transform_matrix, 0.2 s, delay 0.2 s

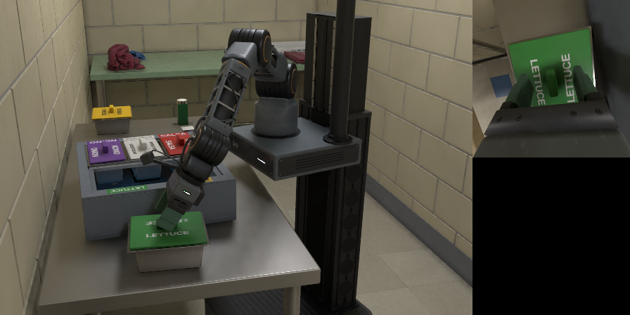R 569 372 106, 52 -17 -84, -30 -95 0, 71. Base. Camera 918 1411 639, -42 -84 -34, -89 45 -1
matrix: 0.799 -0.304 0.518 0.569 -0.255 -0.953 -0.165 0.372 0.544 0.000 -0.839 0.106; gripper: 0.071
base: 0.000 0.000 0.000

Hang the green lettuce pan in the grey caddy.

matrix: 0.799 -0.303 0.520 0.574 -0.254 -0.953 -0.164 0.370 0.545 -0.001 -0.838 0.098
